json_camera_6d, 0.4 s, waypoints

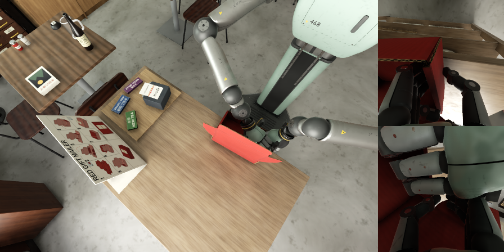R 335 123 789, 52 80 30, 49 1 -87, 9, tips 0 -9 141, 23 18 147, 0 18 146, -23 18 147. L 371 101 864, -20 43 88, 76 63 -14, 6, tips 0 11 144, 23 -16 145, 0 -13 146, -23 -10 146. Base. Camera 894, -6 -36 -93
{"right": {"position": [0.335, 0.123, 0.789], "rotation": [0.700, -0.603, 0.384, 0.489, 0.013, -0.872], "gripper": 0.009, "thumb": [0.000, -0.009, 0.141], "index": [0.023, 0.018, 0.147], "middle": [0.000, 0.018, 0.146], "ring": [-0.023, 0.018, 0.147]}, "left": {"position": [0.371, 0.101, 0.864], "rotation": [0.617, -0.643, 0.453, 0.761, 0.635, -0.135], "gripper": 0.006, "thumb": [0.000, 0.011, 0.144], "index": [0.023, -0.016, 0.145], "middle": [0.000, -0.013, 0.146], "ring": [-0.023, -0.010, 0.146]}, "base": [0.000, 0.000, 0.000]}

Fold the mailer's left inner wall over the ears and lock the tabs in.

{"right": {"position": [0.334, 0.125, 0.795], "rotation": [0.700, -0.603, 0.382, 0.491, 0.018, -0.871], "gripper": 0.033, "thumb": [0.000, -0.034, 0.148], "index": [0.023, 0.019, 0.147], "middle": [0.000, 0.018, 0.147], "ring": [-0.023, 0.018, 0.147]}, "left": {"position": [0.371, 0.101, 0.863], "rotation": [0.617, -0.644, 0.453, 0.761, 0.635, -0.133], "gripper": 0.000, "thumb": [0.000, 0.005, 0.142], "index": [0.023, -0.014, 0.144], "middle": [0.000, -0.007, 0.143], "ring": [-0.023, -0.007, 0.145]}, "base": [0.000, 0.000, 0.000]}
